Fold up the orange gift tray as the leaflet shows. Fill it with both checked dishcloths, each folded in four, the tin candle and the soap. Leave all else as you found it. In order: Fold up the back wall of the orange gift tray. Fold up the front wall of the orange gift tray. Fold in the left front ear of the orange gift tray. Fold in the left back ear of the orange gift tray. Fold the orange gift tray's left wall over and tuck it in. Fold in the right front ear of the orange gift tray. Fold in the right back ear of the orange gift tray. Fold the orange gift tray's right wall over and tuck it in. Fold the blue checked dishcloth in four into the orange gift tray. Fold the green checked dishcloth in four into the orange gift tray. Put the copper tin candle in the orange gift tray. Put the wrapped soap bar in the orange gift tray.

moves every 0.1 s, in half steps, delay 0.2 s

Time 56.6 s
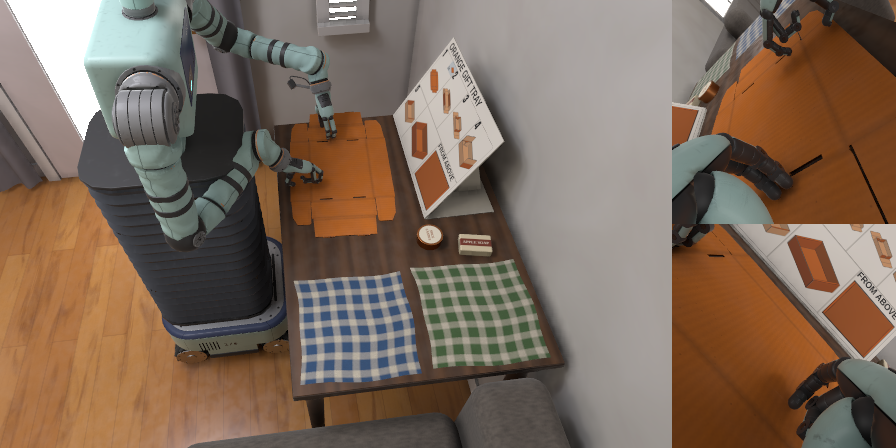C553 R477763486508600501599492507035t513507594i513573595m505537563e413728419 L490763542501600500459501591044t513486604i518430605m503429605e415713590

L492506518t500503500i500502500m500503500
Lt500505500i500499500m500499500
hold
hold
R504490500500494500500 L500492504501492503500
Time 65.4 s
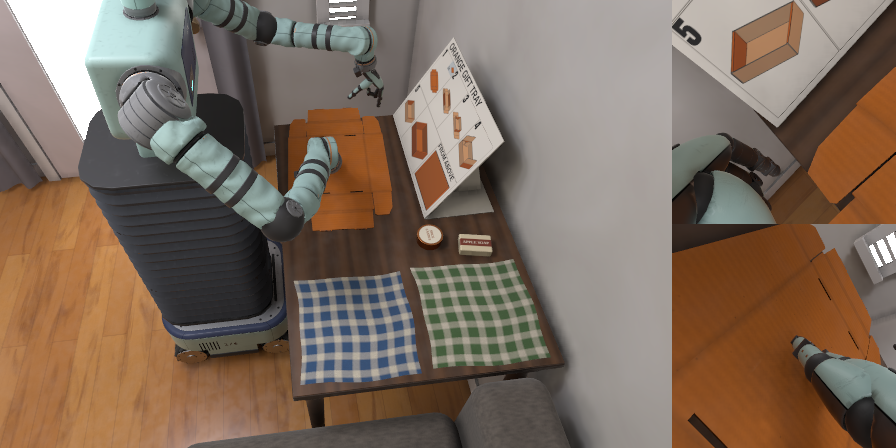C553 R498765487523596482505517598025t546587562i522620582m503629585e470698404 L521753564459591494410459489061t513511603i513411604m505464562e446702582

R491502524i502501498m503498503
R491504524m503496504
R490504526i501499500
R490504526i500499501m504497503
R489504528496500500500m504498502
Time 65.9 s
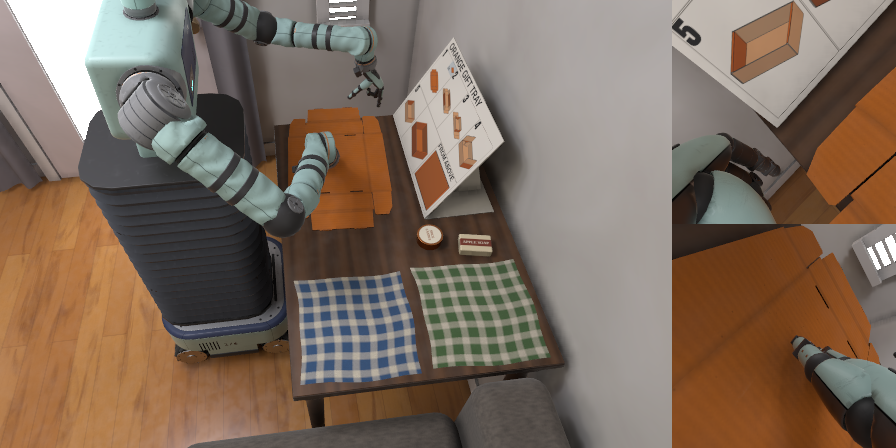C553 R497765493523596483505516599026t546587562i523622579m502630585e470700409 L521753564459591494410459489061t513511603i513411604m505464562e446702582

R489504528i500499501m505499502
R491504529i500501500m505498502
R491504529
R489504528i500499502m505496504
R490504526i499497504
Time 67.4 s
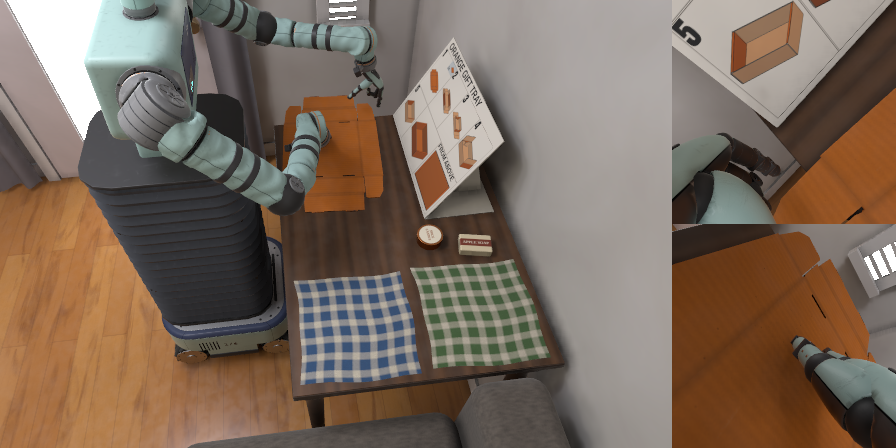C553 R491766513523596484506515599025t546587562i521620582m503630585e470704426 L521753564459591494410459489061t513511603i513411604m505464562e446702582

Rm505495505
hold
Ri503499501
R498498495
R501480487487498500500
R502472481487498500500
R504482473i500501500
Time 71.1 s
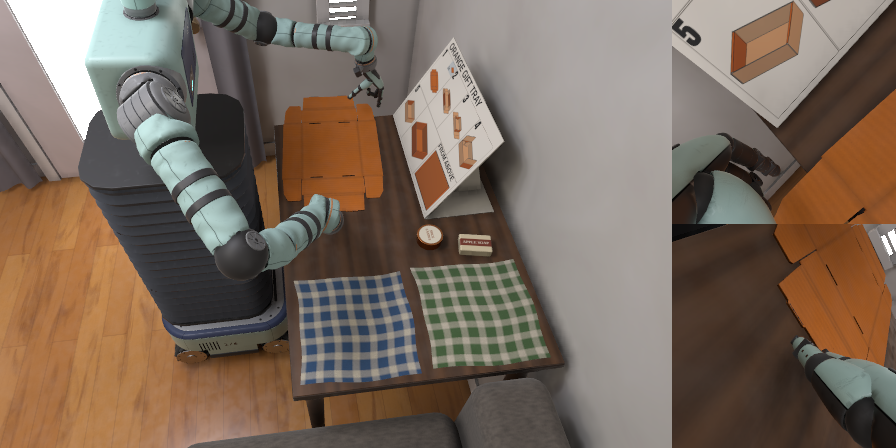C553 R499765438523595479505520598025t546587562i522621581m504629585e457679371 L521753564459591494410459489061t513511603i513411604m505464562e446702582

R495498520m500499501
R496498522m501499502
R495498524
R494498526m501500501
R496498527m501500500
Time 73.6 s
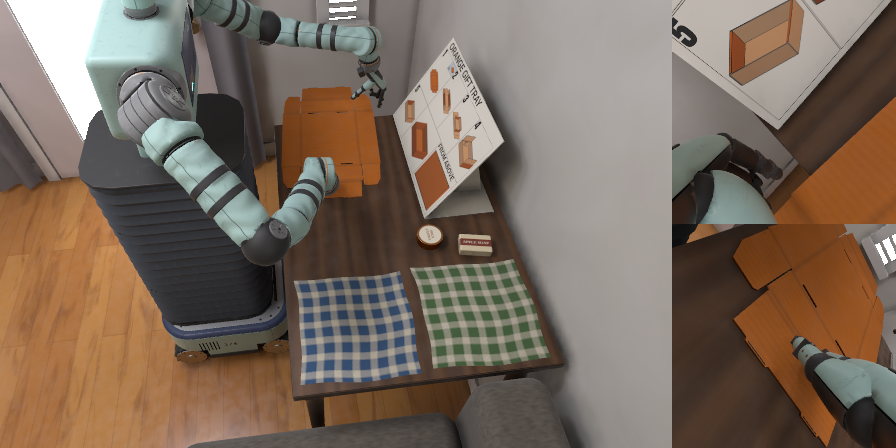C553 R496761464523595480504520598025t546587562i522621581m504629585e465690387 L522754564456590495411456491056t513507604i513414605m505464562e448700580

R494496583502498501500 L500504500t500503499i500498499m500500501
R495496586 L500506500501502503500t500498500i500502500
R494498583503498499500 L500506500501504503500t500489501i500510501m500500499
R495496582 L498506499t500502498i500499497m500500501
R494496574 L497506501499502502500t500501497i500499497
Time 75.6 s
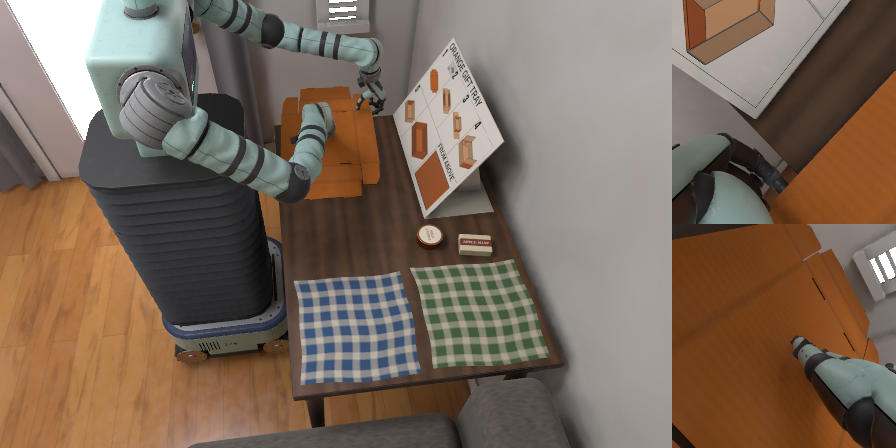C553 R494763517523596482502518598025t546587562i522621581m504629586e473701432 L522763565453588498412453495023t513486604i514437602m505463560e450701577

Li499484499
Li500488499
R498502499 Li500497500m500500502
R498510499
R498512499
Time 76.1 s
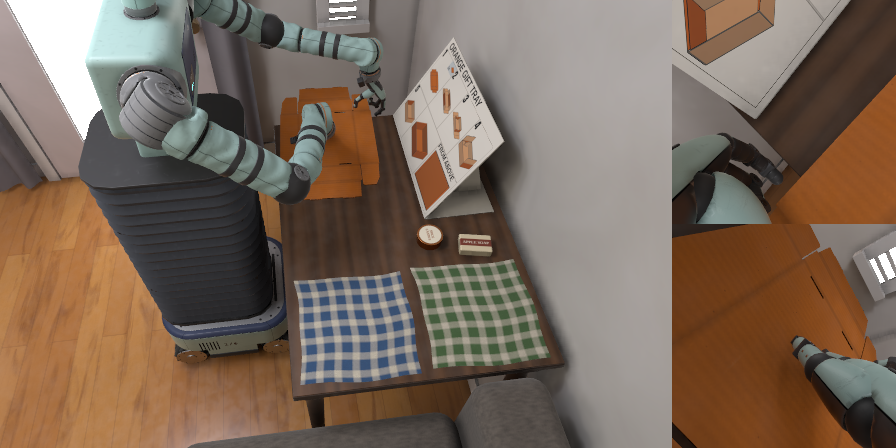C553 R494763517523596482502518598025t546587562i522621581m504629586e473701431 L522763565453588498412453495043t511498602i513421602m505464562e450701577

R499512497 Li500501500
R499510497i501500500 Lt502500500
hold
Rm502497503 Lt502500500
Rm502497504
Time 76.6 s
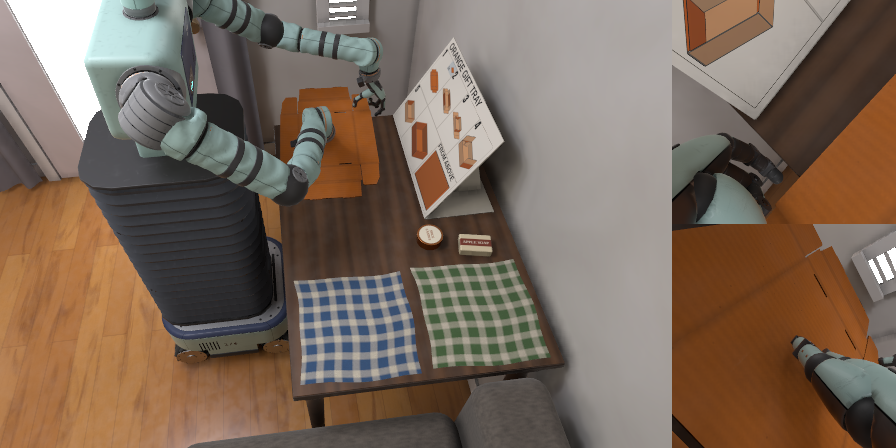C553 R494766517524596484502516599026t546587562i522622580m502631583e472702431 L522763565453588498412453495045t511500601i513421602m505464562e450701577

hold
Rm502496504
Ri502498502m502497504
Rm503496504 L491500500
Ri502497503m503495505 L479502501
R498506499m503496505 L474502499
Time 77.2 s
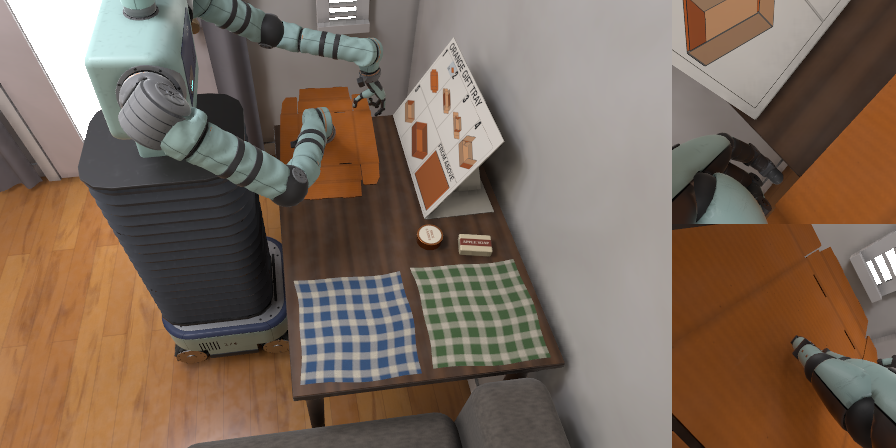C553 R494766517524596485502515599026t546587562i522622580m503631583e471703431 L522763565453588498412453495045t512500601i513422602m505464562e450701577

R498508499i501497503m502495506 L474500499
Ri501497503 L480492500
Ri501497504m503495505 L489486499
Ri501496504m503495506 L496482500
Rm503494506 L496480500
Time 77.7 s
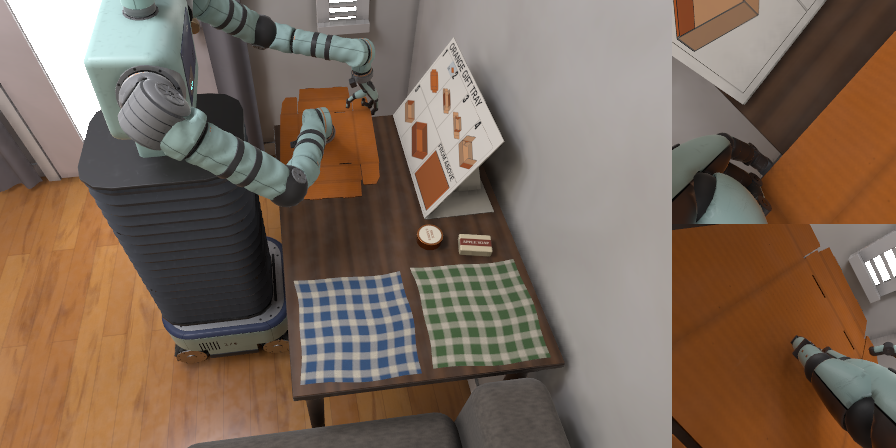C553 R494766517524596485502515599026t546587562i522621580m503630584e471703431 L516763565453589498412453495046t512500601i513420602m505464562e445704580

Ri502496504 L496478498i500503500
Rm503494506 L494478499i500504500
Ri502498503 L492476498500500500500i500505500
Ri501497504m503494507 L490474498i500506501
Ri500496505 L490474498i500507501
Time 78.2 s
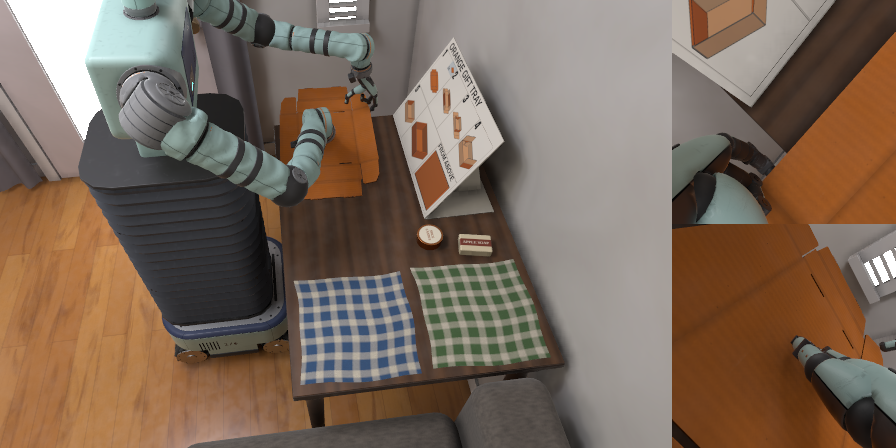C553 R494766517523596486502514599025t546587562i523621580m504630584e471703431 L515759565453588498412453495047t513500601i512418601m505464562e444703582

Rm502493508 L488476497i501507501
L486476496i501508501
Rm501492508 L484478497i502508501
L481482498i502509501
R501508494 L480484495
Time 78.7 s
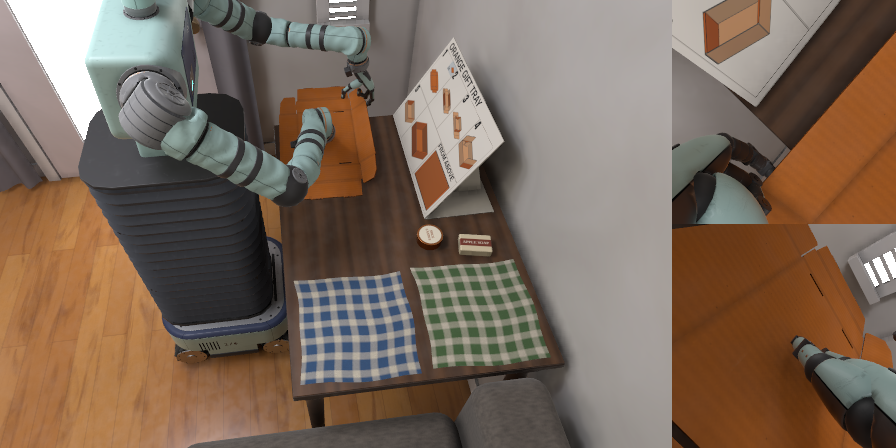C553 R494766518523596486502514599025t546587562i523621581m505630585e471703431 L512753565453588498412453495046t513500601i512419602m505464562e442703584

Ri499496504 L480486495
L479488497i502510500
Rm500492508 L478488496
L476490495i501510500
L476494495i501510501
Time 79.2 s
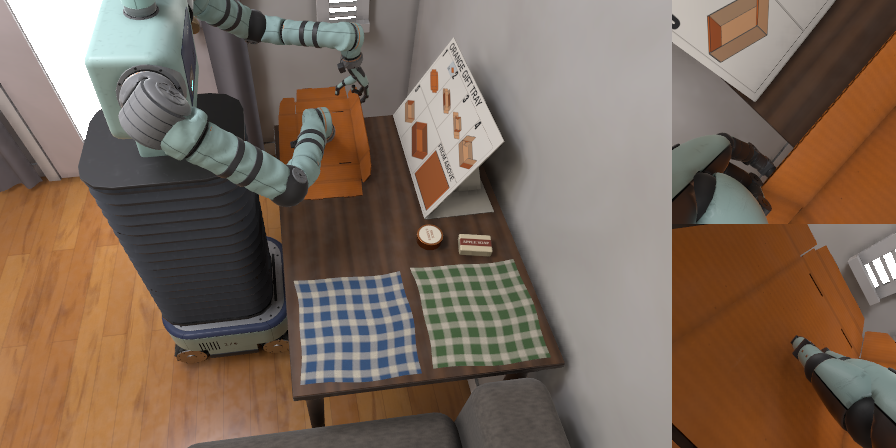C553 R494766518523596486501514599025t546587562i523620581m505629585e471703431 L508750565453588498412453495046t513500601i513420602m505464562e438704587

L478496496
Ri498497504 L479498497
L479500497499500502500
Rm500492508 L479500497
Ri499497503 L482502496i501507501
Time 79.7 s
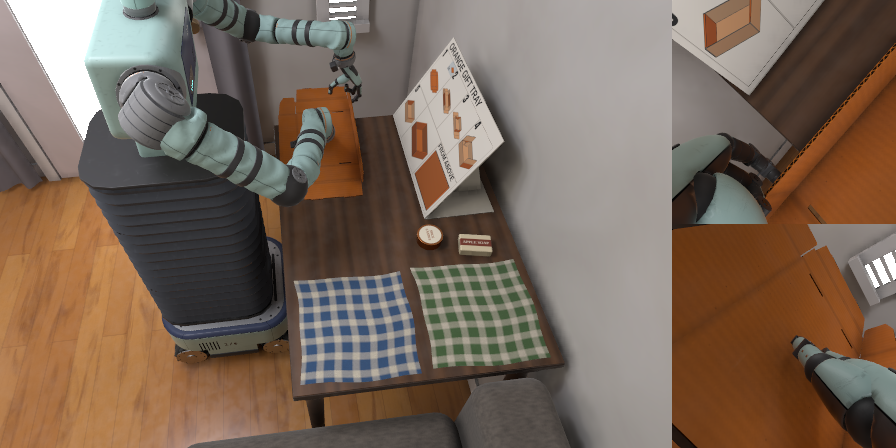C553 R494766518524596486501514599025t546587562i523620581m504629585e471703431 L503749564454589498412454495044t513500601i513422602m505464562e434705590

Rm500492509 L486502498
Li501506500
hold
Ri498496503m499492508 Li501505500
Rm499492509
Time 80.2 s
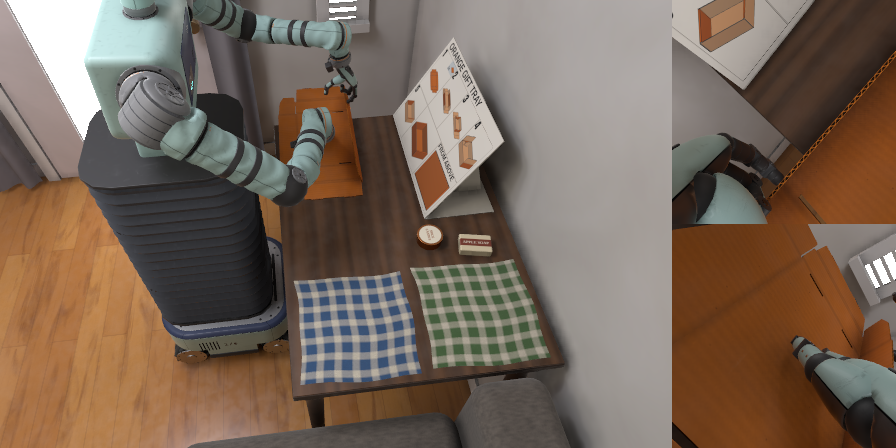C553 R494766517524596486501514599025t546587562i523621581m504629585e471703431 L500749564453588497412453495044t513500601i513423602m505464562e431705591

L500500500
Ri499496504 L503498504i501504501
Ri500497504m500489511 L508496506
Rm500488511 L515498505
Rm500492507 L519502502i500504500
Rm500490509 L521504503i499503500
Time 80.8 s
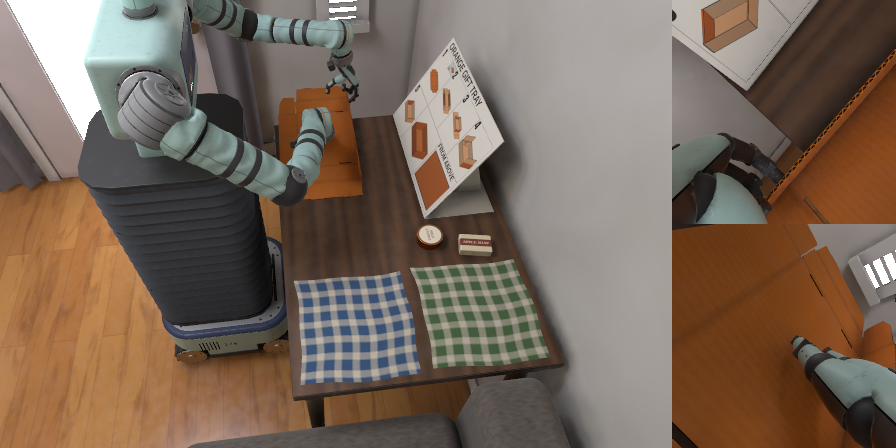C553 R493766518524596486501514599024t546587562i521619582m504629586e471703431 L501749565453588497412453495044t513500601i514423603m505464562e432705591

Ri501498503m499492507 L519506502i499502500
Ri501498503 L515506500i499501500
Ri501498502 L509504500i499500500
Ri502498502m499491508
Rm499491509 Li499500500
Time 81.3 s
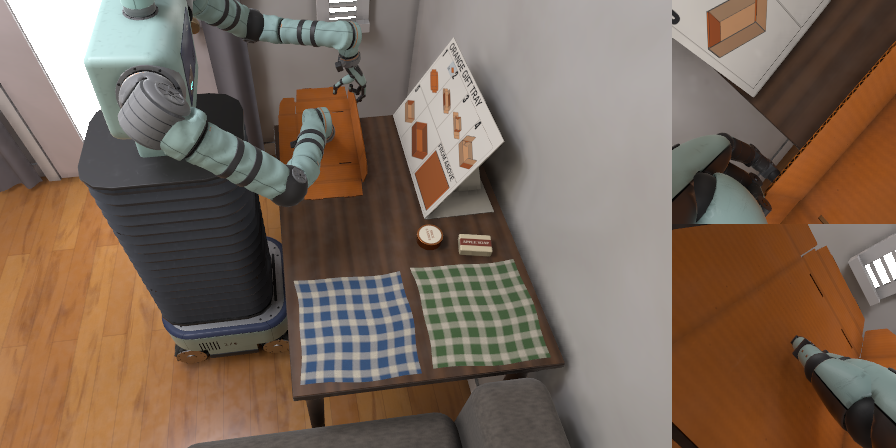C553 R494766518524596486501514599025t546587562i521620582m504629585e471703431 L506750565453588497412453495043t513500601i513424602m505464562e437704589

Li499500500
hold
Ri502498502
Li501500500
L496496498500498500500
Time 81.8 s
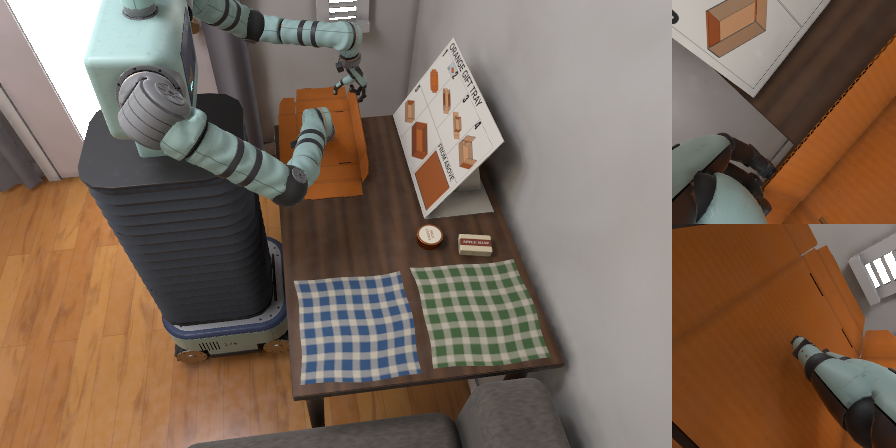C553 R494766517524596486501514599025t546587562i522620582m504629585e471703431 L507751565453588497412453495045t513500601i512422602m505464562e437704588

L488494497500496500500e493508497
Rm499490510 L482492496500496500500
R501508494 L478490496i500503500
L473492496i500504500
Rm499490510 L470496497i500506500
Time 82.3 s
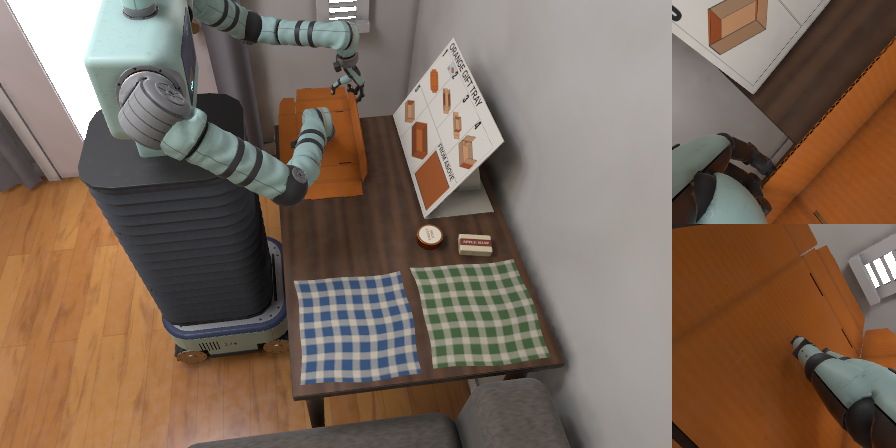C553 R494766517524596486501514599025t546587562i522620582m504629585e471703431 L505750565453588496412453493046t513500601i513419602m505464562e435705588

L473500496
Ri502499502 L475502497i500508501
L476504495i501509501
L478506496
Ri502498502m499490511 L481506498i501510502
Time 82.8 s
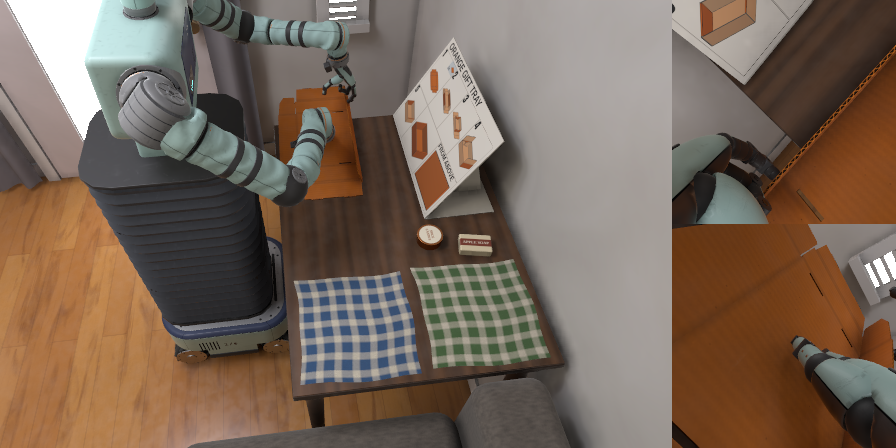C553 R494766517524596486501514599025t546587562i522621582m504629585e471703431 L498750564454588496412453493047t513500601i512417601m505464562e429706591

L483508499i501511502
Ri502499501m498490511 L486508498i501512502
Ri502499500m498490510 L488506497i501512501
L490504498i501511501
hold
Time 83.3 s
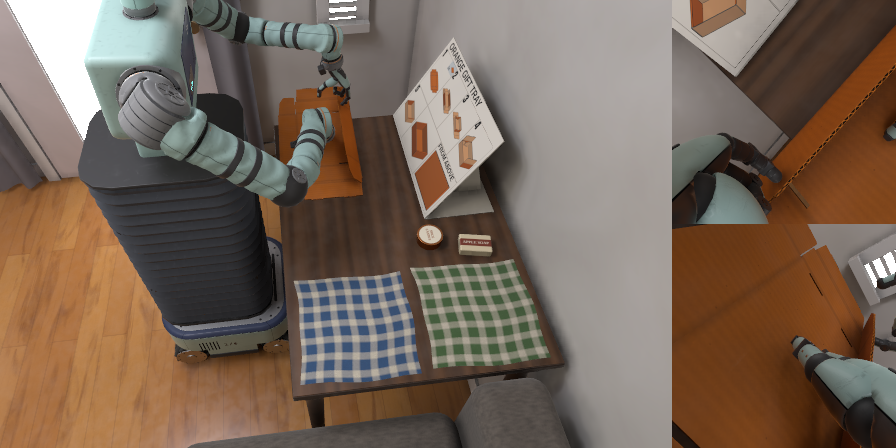C553 R494766517524596486501514599025t546587562i522621582m504629586e471703431 L494752564454589496412454493046t513500601i513420602m505464562e426707592

Ri502499501
Ri501498502 Li501511500
Li501512500
Rm499492508 L498502499
Ri500498502m499492507 L504496500
Rm499492507 L511490501
Rm499492506 L518486500i501507501
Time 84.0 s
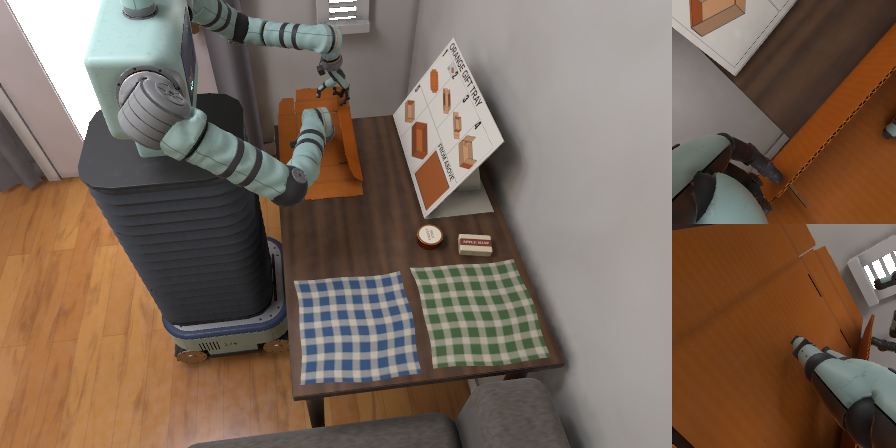C553 R493765518524596487501514599024t546587562i524619582m503628587e471703431 L494752564454589496412454493044t513500601i513422602m505464562e425707592

Ri500499502 L524486500i500503501
Rm499493506 L526490501i500501501
Rm499492506 L527492499i500498500
Ri500499501 L527494499i500497500
Rm499492506 L526498501i500496500
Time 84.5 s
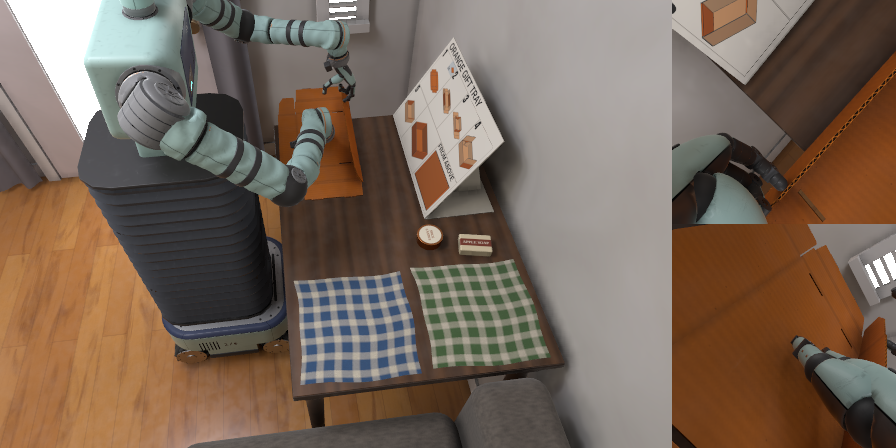C553 R493766517524596486501514599025t546587562i523620581m503629585e471703431 L499749565453588496412453493041t513500601i513429603m505464562e431705591

R503510495m500495505 L523500502i500496500
Rm500496504 L520502500i500496499
Ri500498503m500492509 Li500497499
hold
Ri499497504m500491510
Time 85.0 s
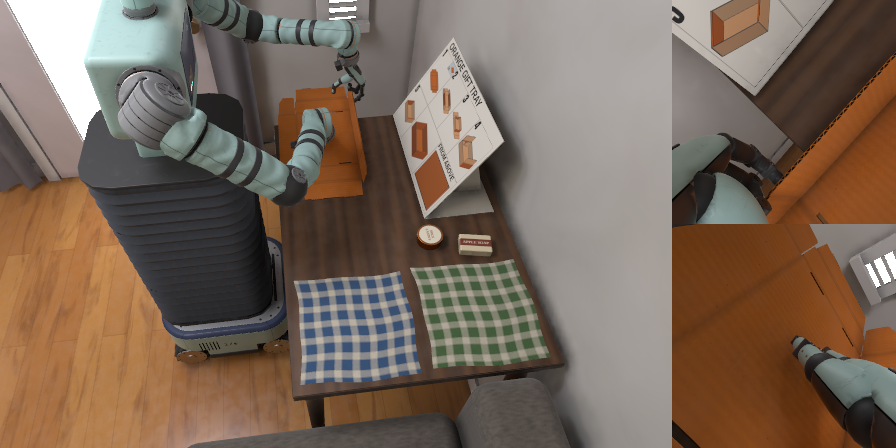C553 R494766517524596486501514599025t546587562i523622580m503629583e471703431 L506749565453588496412453493044t513500601i513423603m505464562e436704588

Ri499498503m500491510
R502510496i500499502m500493508
Rm500492508 L500498500
Ri500497504m501491509 L502500501
Rm501490510
Ri500498502m501490510
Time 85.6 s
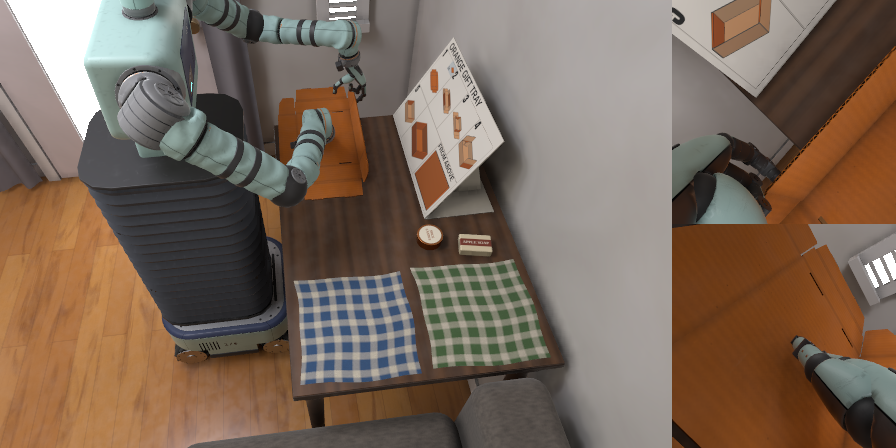C553 R494766517524596486501514599025t546587562i522621581m503629585e471703431 L506749565453588496412453493045t513500601i513421602m505464562e437704588

Ri500497503m501490510
Ri500498502m501490510
Ri500497502m501490510
Ri500499501m501490510 L504500500
Rm501491510 L508504502
R503510493i500499500m501491509 L511506501
Ri500499500m502491509 L513506500
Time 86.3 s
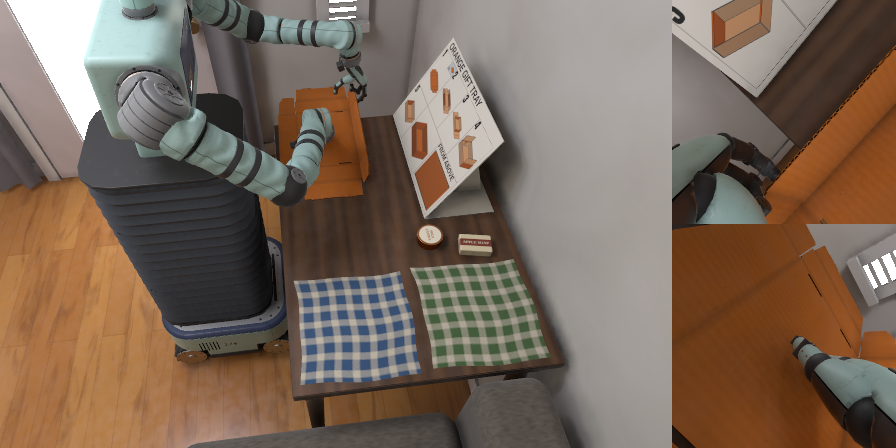C553 R493766518524596487501513599024t546587562i522620582m503628586e471703431 L507750565453588496412453493045t513500601i513421602m505464562e437704588

R503510495i500499500m502490509 L509504500
Ri500499499m502492508
Ri500500498
Ri501500497
Ri501501496
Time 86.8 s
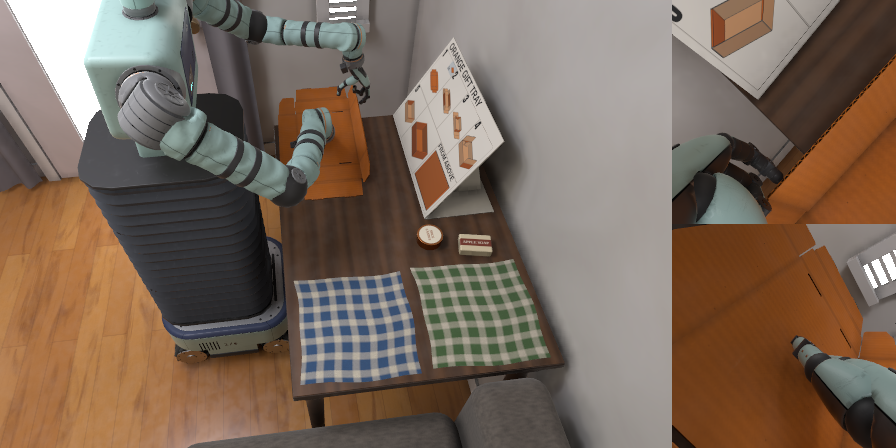C553 R494766518524596487501513599024t546587562i522620582m503628586e471703431 L509752565453588496412453493045t513500601i513421602m505464562e439704587

Ri501501496m501492508 L492494498
Ri500500497 L483488499
Ri500500501m501492508 L475486497
Ri499499503m501491509 L471488495
L469494496
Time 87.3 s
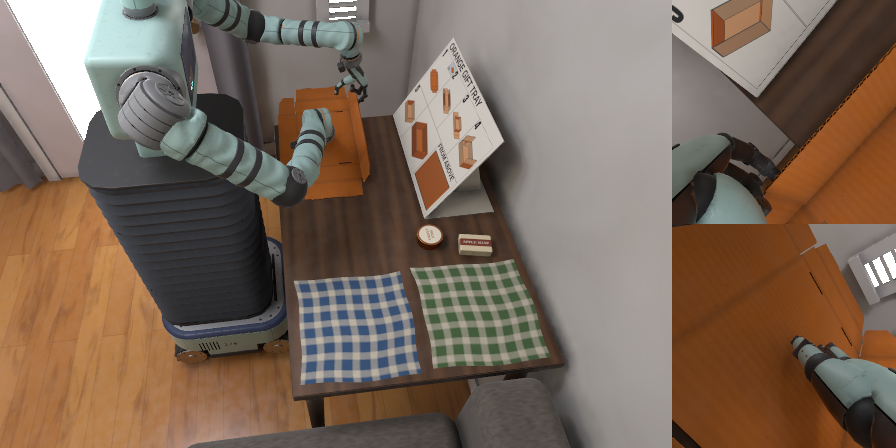C553 R494766517524596486502514599026t546587562i523621578m504630585e471703431 L508750565453588496412453493045t513500601i513421602m505464562e437704588

Rm501490510 L469498496
L468500498
Ri500499502 L468504498i500503501e474512503
L470506497
L471510495i499505501
